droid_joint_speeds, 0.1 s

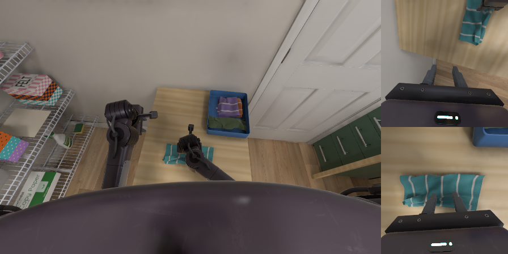R joints 0 4 -47 87 29 -75 21, 396 -11 837, 21 -3 -98, -5 -100 2, 40. L joints -7 1 -8 118 17 -91 -103, 465 193 1005, 32 -5 -94, -94 5 -33, 40. Torso joints 895. Base. Camera 120 -2 1589, 49 -2 -87, -4 -100 0

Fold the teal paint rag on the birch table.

[0.03, -0.05, -0.05, -0.06, 0.15, 0.02, 0.15, 0.64, 0.02, -0.01, 0.03, 0.01, -0.01, 0.00, -0.02, 0.64, 0.000, 0.000, 0.000, 0.00]
